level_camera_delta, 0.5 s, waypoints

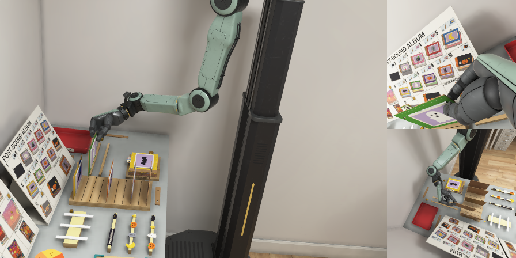R -291 899 1576, -6 35 -93, -97 21 15, 0, tips 18 49 148, 23 65 150, 9 54 76, -13 51 68. Base. Camera 1071, 6 46 89, 99 -12 0

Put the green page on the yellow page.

R560500610503502457501t506529487i505472486m500500500r500501499 B500500501
